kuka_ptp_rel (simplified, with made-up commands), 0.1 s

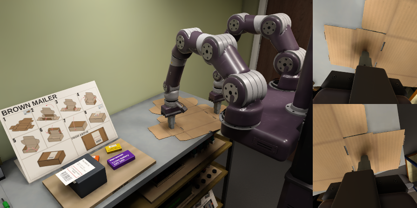R joints 3 35 45 91 -2 8 13, 390 -210 15, 0 0 -100, -26 -97 0, 0. L joints -15 52 25 80 0 22 0, 469 81 15, -1 0 -100, -26 -97 0, 0. Torso joints 777. Base. Camera -253 846 682, 66 -60 -46, -69 -73 -3

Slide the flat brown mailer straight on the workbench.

R: PTP_REL {A1 -1.31, A2 1.50, A3 -0.99, A4 -1.84, A5 0.00, A6 1.41, A7 -0.73}
L: PTP_REL {A1 1.30, A2 -0.01, A3 0.32, A4 0.27, A5 0.01, A6 -0.51, A7 0.68}
